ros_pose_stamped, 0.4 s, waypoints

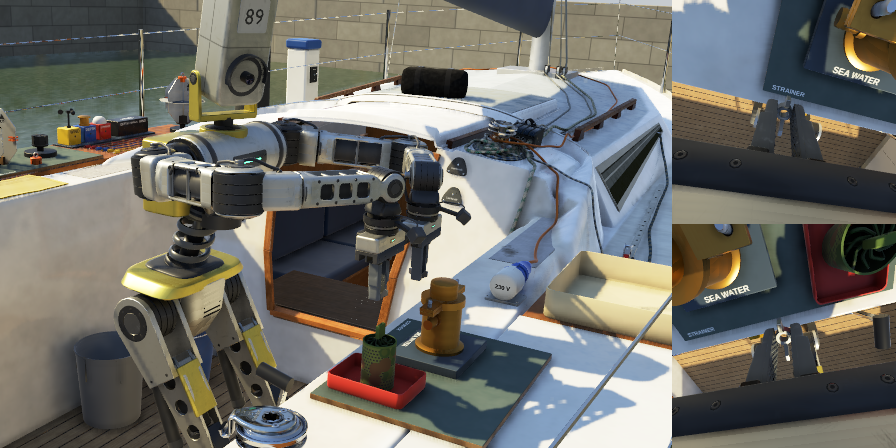R 469 -81 940, 0 0 -100, -2 -100 0, 16. L 466 117 922, 0 0 -100, 5 -100 0, 16. Base. Camera 1106 -1401 1485, -47 84 -27, 87 50 5
right_pose: {position: {x: 0.4690, y: -0.0805, z: 0.9396}, orientation: {x: -1.000, y: 0.010, z: -0.002, w: 0.001}}
right_gripper: {position: 0.0157}
left_pose: {position: {x: 0.4659, y: 0.1166, z: 0.9219}, orientation: {x: 1.000, y: 0.027, z: 0.001, w: 0.002}}
left_gripper: {position: 0.0157}
base: {forward: 0.0000, left: 0.0000, turn_left: 0.000}

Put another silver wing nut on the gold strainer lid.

right_pose: {position: {x: 0.5439, y: -0.0654, z: 0.9770}, orientation: {x: -0.991, y: -0.136, z: -0.001, w: -0.001}}
right_gripper: {position: 0.0000}
left_pose: {position: {x: 0.4950, y: 0.1835, z: 0.9615}, orientation: {x: 1.000, y: 0.015, z: 0.000, w: 0.002}}
left_gripper: {position: 0.0000}
base: {forward: 0.0000, left: 0.0001, turn_left: 0.000}
